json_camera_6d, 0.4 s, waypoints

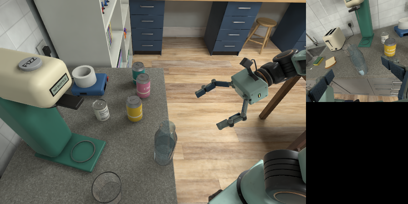R 176 26 574, -84 51 17, -26 -67 70, 138. Camera 693, 2 -67 -74
{"arm": {"position": [0.176, 0.026, 0.574], "rotation": [-0.473, -0.546, -0.692, -0.258, -0.665, 0.701], "gripper": 0.138}}

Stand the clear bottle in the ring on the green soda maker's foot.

{"arm": {"position": [0.124, 0.111, 0.652], "rotation": [-0.618, -0.234, -0.750, -0.461, -0.665, 0.587], "gripper": 0.138}}
